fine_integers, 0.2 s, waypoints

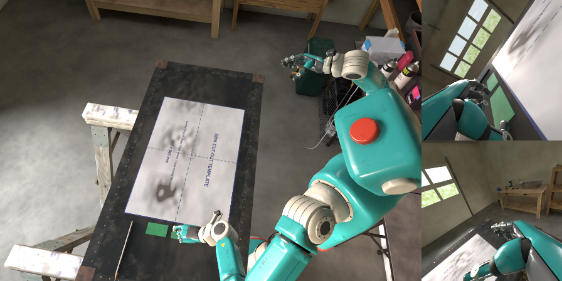R 347 -104 1482, 29 86 -42, 92 -37 -11, 63, tips 10 -8 81, 14 69 82, 3 70 83, -8 70 80, -19 69 68. L 216 348 1145, 21 22 -95, -68 -67 -30, 29, tips 10 -3 73, 10 -56 73, 4 -28 49, -7 -26 44, -14 -26 39. Camera 20 430 2035, 41 -33 -85, -58 -81 4
34683,-10370,148151,-18553,-11700,-10937,6340,983,-761,8133,1394,6941,8211,259,6984,8272,-829,7006,8028,-1858,6864,6761,21586,34832,114497,-26311,10951,-1684,2918,1024,-301,7277,1005,-5586,7258,396,-2831,4938,-656,-2626,4363,-1393,-2581,3929

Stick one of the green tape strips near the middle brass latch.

34703,-10373,148147,-18559,-11704,-10938,6340,982,-761,8133,1394,6941,8211,259,6984,8273,-830,7005,8029,-1858,6863,6762,21703,34961,114684,-26249,10938,-1735,1400,1027,-866,7154,1029,-5648,7259,395,-2832,4947,-683,-2630,4408,-1343,-2588,3892
